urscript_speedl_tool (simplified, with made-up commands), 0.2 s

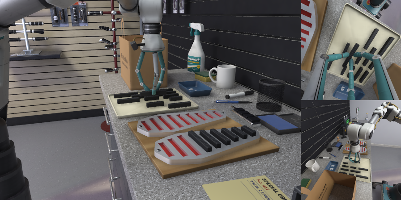R 5 267 869, 0 100 0, -23 0 97, 14, tips 0 -12 200, 11 8 199, -11 8 199. Base. Camera 323, 0 33 94, 100 1 0

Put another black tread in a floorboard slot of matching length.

speedl(in_tool([-0.017, -0.194, -0.015, -0.01, -0.01, 0.84]), a=5)
rq_move(254)
set_thumb([0.000, 0.000, 0.000])
set_index([0.000, 0.000, 0.000])
set_middle([0.000, 0.000, 0.000])
set_base([0.000, 0.000, 0.00])
